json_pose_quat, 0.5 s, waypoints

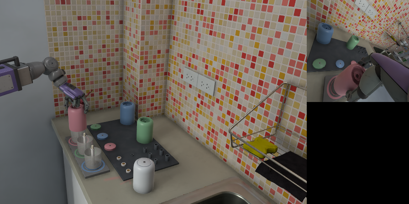R 632 -81 179, 0 1 -100, 52 -86 0, 75, tips 16 1 122, 24 90 122, 6 91 123, -8 29 64, -17 31 56. Base. Camera -36 -1105 746, 70 59 -40, 66 -75 5
{"arm": {"position": [0.632, -0.081, 0.179], "rotation": [0.002, -0.963, -0.268, -0.003], "gripper": 0.075, "thumb": [0.016, 0.001, 0.122], "index": [0.024, 0.090, 0.122], "middle": [0.006, 0.091, 0.123], "ring": [-0.008, 0.029, 0.064], "little": [-0.017, 0.031, 0.056]}, "base": [0.000, 0.000, 0.000]}

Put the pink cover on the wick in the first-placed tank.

{"arm": {"position": [0.632, -0.081, 0.117], "gripper": 0.060, "thumb": [0.017, 0.022, 0.121], "index": [0.022, 0.076, 0.123], "middle": [0.006, 0.083, 0.123], "ring": [-0.008, 0.029, 0.063], "little": [-0.016, 0.031, 0.057]}}
